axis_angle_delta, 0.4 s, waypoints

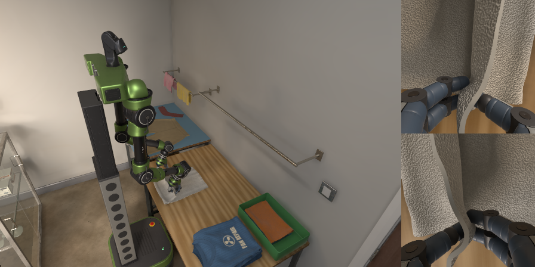R 287 -115 64, 3 14 -99, 100 0 3, 0, tips 0 -4 141, 12 6 144, -12 6 144. L 284 99 64, 2 -14 -99, -100 1 -2, 0, tips 0 3 140, 12 -7 144, -12 -7 144. Base. Camera -169 -1261 1349, 42 73 -54, 87 -48 3

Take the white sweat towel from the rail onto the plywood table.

right position: 2.5 -0.1 -3.2; rotation: -0.01 1.00 0.00 8.7; thumb: 0.0 2.4 -1.6; index: 0.0 -2.0 -1.1; middle: 0.0 -2.1 -1.1
left position: 2.3 0.1 -3.2; rotation: 0.01 1.00 0.00 8.5; thumb: 0.0 -2.1 -1.3; index: 0.0 2.1 -1.1; middle: 0.0 1.9 -1.1
base: 0.0 0.0 0.0
